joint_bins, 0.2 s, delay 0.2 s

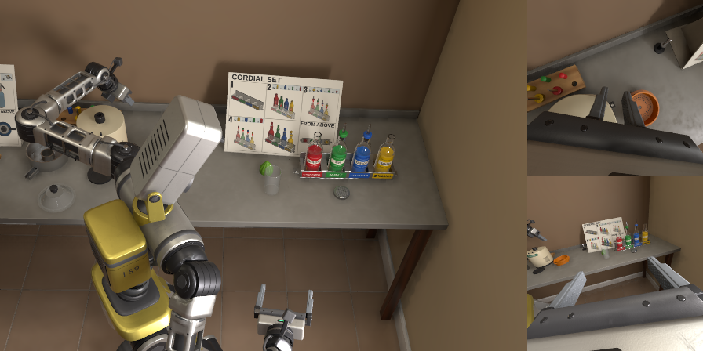R joints -35 27 71 134 -51 82 -53, 250 -323 299, 65 75 -16, 76 -64 7, 110. L joints 82 132 -84 105 -82 58 -4, 212 643 216, 46 19 -87, 39 -92 0, 26. Torso joints 402. Base. Camera -263 -889 1588, 39 54 -75, 85 -52 6

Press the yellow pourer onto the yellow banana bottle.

128 129 129 128 129 128 129 255 134 129 123 95 136 134 101 61 127 128 128 128
